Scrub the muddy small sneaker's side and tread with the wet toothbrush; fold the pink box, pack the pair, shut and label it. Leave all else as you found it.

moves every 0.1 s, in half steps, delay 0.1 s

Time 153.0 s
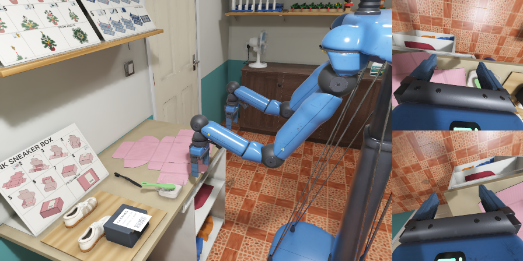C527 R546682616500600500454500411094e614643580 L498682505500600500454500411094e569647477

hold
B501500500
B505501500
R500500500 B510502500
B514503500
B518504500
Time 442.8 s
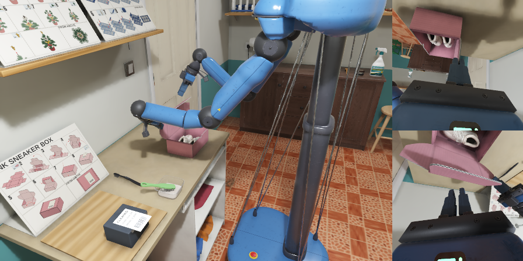C527 R473627607452587496515504401019e563625598 L449656567528571565409498542002e509618508

R531504595509446507510
R531510593508444510500
R528520586504444509504
R525536576497442508500
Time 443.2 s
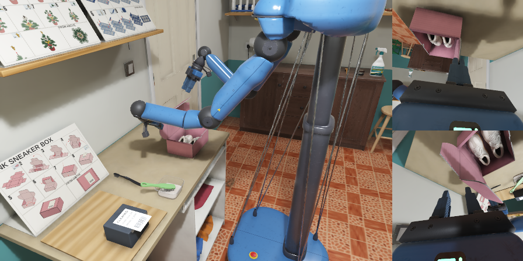C527 R480629628451585480554512417040e567625610 L449656566529571565409498542002e509618508

R521550565490442506500
R513562551481446506500
R508566540474452505500
R507554527475464502500
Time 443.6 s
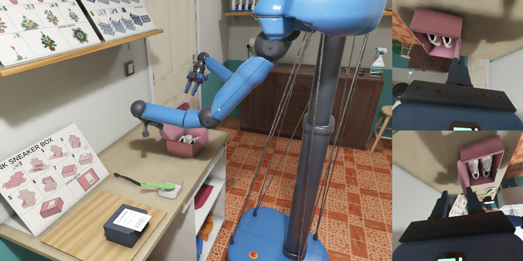C527 R484641641462578451584507446040e567621622 L449656566528571565409498542002e509618508

R505534517478478500500
R503516507489490500500
R503504501498498501500
hold
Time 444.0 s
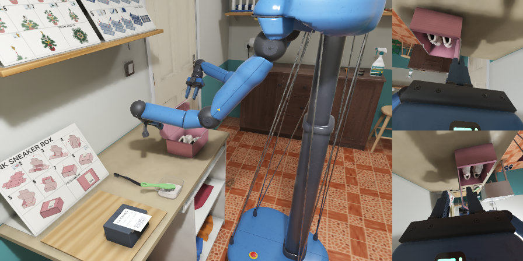C527 R484647645469570436591502459040e563615630 L449656567529571565409498542002e509618508

hold
hold
hold
R496520480499508498497
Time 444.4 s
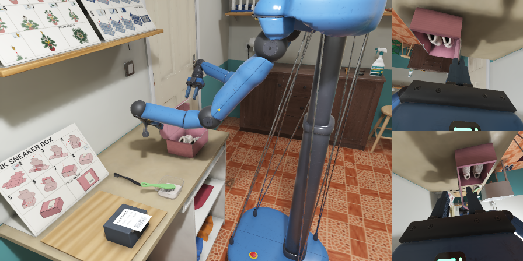C527 R485647644469571436591502458040e563615630 L449656566529571565409498542002e509618508

R493538462499514498484
R492540460500510500500
R489530468
R491518484
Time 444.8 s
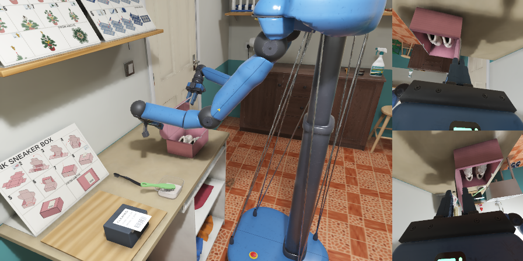C527 R483655637465571438588501452024e566619625 L449656566529571565409498542002e509618508

hold
R500500500
R502498499500500500476
hold
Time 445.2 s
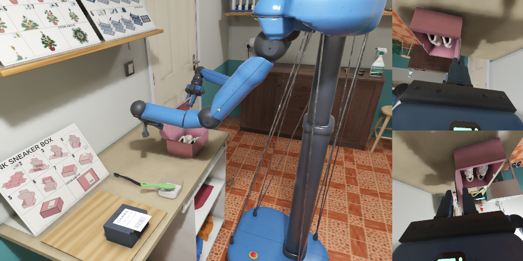C527 R482656636465571438588501452024e566620624 L449656567529571565409498542002e509618508

hold
hold
hold
hold
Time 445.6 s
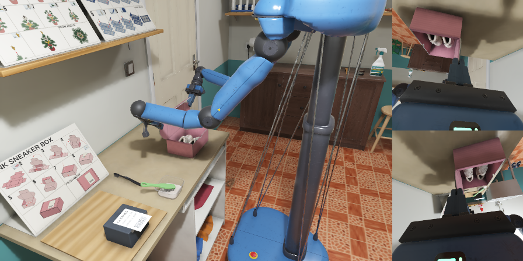C527 R482656636465571438588501452002e566620624 L449656566529571565409499542002e509618508

hold
hold
R504500498500512500500 L506498500500484500500
R510500494500526500500 L512500497500468500500
